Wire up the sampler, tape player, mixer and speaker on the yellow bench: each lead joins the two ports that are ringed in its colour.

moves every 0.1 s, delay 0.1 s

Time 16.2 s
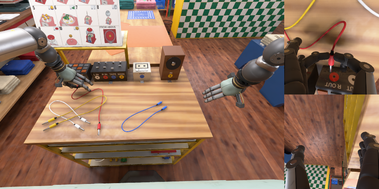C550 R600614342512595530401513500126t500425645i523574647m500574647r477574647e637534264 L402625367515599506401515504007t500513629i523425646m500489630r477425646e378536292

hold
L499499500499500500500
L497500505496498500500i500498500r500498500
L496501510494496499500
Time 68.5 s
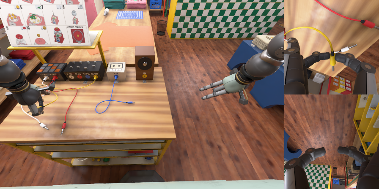C550 R601609342512595530401513499024t500478628i523602629m500520631r477602629e636529263 L382612325485599507534512407007t500515628i523416643m500490631r477422645e359526258

L541492511504523500500t500481486i500495497r500499500e509486513
L548495513505525501500t500480486m500528478r500501501e512483518
L550498513505524500500i500499499e514485521
L549500513505523500500
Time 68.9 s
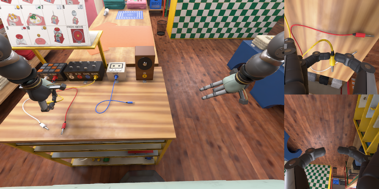C550 R600609342512595530401513499024t500478628i523602629m500520631r477602629e635529264 L400609330488598518501518402006t500514628i523411640m500491630r477420645e363520265

L550501514505523501500
L550502514505523501500i500502501r500501500
L549502514504522501500i500504502e520497530
L548503514503521502500e523498532
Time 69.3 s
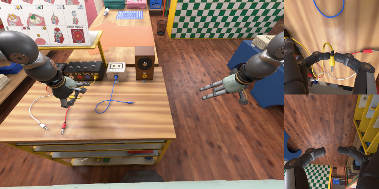C550 R600609342512595530401513499024t500478628i523602629m500520631r477602629e635529263 L422610337495596527467524409006t500514628i523412641m500490631r477422645e372516277

L548504515503521502500i500504502e527496532
L548504515502521502500i500504502m500529478e529495530
L549504515501521502500e532496530
L548505515500521502500t500481485i500504502e535498529
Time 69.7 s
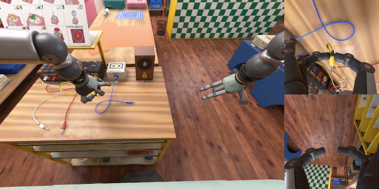C550 R600609342512595530401513499024t500478628i523602629m500520631r477602629e635529263 L444612344501595531439525425006t500514628i523417643m500491631r477422645e386514291

L545505515500520502500e534499526
L539505513500517502500e531500522
L530503510499513501500e525501516
L516501505499508500500i500502501
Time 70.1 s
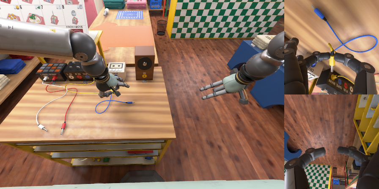C550 R600609342512595530401513499024t500478628i523602629m500520631r477602629e635529263 L463615351505595529420522445006t500514628i523420644m500491631r477422645e399514300

L505500501
hold
L498499498
hold
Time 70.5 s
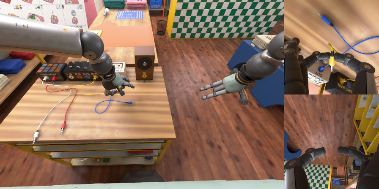C550 R600609342512595530401513499024t500478628i523602629m500520631r477602629e635529263 L466615352507596528417521449006t500514628i523421645m500490631r477422645e400514301

hold
hold
L511501504499505501500
L523503509498510501500
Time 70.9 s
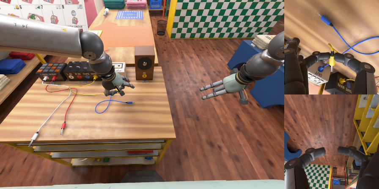C550 R600609342512595530401513499024t500478628i523602629m500520631r477602629e635529263 L466615352507596528417521449006t500514628i523422645m500490631r477422645e402514302

L533506512497514502500
L538507515496517502500
L541507516494518501500e543506517
L540507517494518500500e545507515
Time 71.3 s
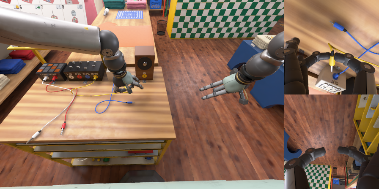C550 R600609342512595530401513499024t500478628i523602629m500520631r477602629e635529263 L482618358510597520406516469006t500514628i523422645m500490631r477422645e418516309

L538509519494518500500e546512513
L535510519493518499500e548516512
L529510519494516499500
L520508518496513499500
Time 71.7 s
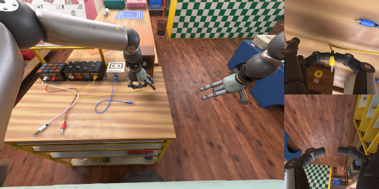C550 R600609342512595530401513499024t500478628i523602629m500520631r477602629e635529263 L498623366514599507401514494006t500514628i523422645m500490631r477422645e438522314

L510506513498508499500
L503503507500504499500
L500501503
L499499500501500499500
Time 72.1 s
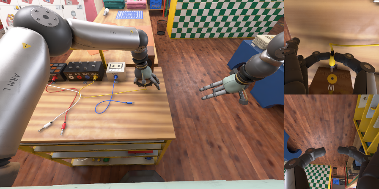C550 R600609342512595530401513499024t500478628i523602629m500520631r477602629e635529263 L503626371515599502401515505006t500514628i523422645m500490631r477422645e444526315

L499499499
hold
L499499499500500500500
hold
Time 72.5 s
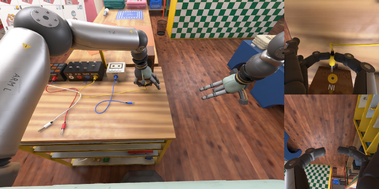C550 R600609342512595530401513499024t500478628i523602629m500520631r477602629e635529263 L503626372516599502401516505006t500514628i523422645m500490631r477422645e444526315

hold
L498499506500499500500
L497499514
L498500515
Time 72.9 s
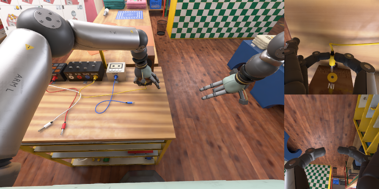C550 R600609342512595530401513499024t500478628i523602629m500520631r477602629e635529263 L502625375515599502401515504006t500514628i523422645m500490631r477422645e446527315

L499500512501500500500
L498499508506501500500
L499499503510502500500
L499498502511502500500
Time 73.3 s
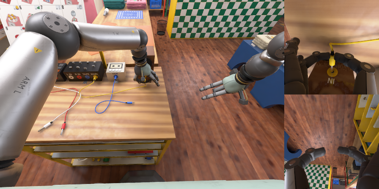C550 R600609342512595530401513499024t500478628i523602629m500520631r477602629e635529263 L502626379515598510401515507006t500514628i523422645m500490631r477422645e445527315

L499498503511502500500
L499498506510502500500t500480484m500529479
L499499509510501501500
L498498511510501501500
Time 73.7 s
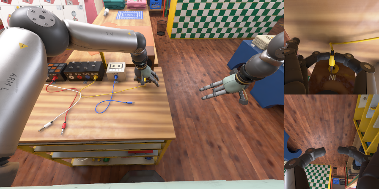C550 R600609342512595530401513499024t500478628i523602629m500520631r477602629e635529264 L503626381515596523401513512006t500513628i523422645m500490631r477422645e442526316

L497497513510501500500
L497498512509502500500
L498499509508502501500
L499498507507501501500t500482486i500501500m500528480r500501500e504498499
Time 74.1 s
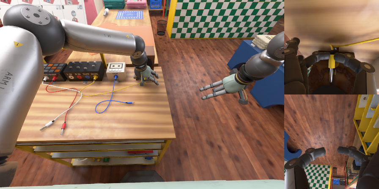C550 R600609342512595530401513499024t500478628i523602629m500520631r477602629e635529263 L502625386515592536402510516006t500514628i523422645m500490631r477422645e440525315

L500498507506501500500t500485488i500502501m500523485r500503501
L500498508t500488491i500504501m500517490r500505502
L498499509501500500500t500490493m500514493r500503501e503509503
L498499506t500489492i500501500m500516491r500500501
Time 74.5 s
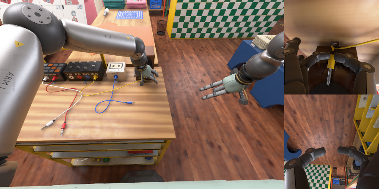C550 R600609342512595530401513499024t500478628i523602629m500520631r477602629e635529263 L502625390515590541402508517005t500513628i523425646m500490632r477426646e441525315

Lt500490494m500514492r500498499
Lt500490493i500497499m500516490r500497499
Lt500488492m500519487
L499499498t500486491m500522485
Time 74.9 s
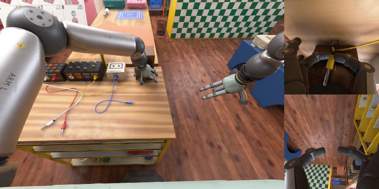C550 R600609342512595530401513499024t500478628i523602629m500520631r477602629e635529263 L502625390515590541402508517005t500513628i523424646m500490632r477424646e440526315

L499498489t500487491m500521486
L498498479t500489493m500518489
L497498470t500492495i500504501m500512493r500503501
L495499466498501501500t500495497i500503501m500507496
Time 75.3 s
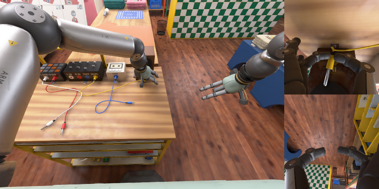C550 R600609342512595530401513499024t500478628i523602629m500520631r477602629e635529263 L501625382515590542402508517005t500514628i523424646m500490632r477423646e436523314

L495500467493503503500i500501500r500501501
L495501471488505506500t500496497i500498499m500507496r500499500e507494498
L495502476484506507500t500495497m500509496r500498499e515496499
L495503481483506507500t500496497m500507496e518500500
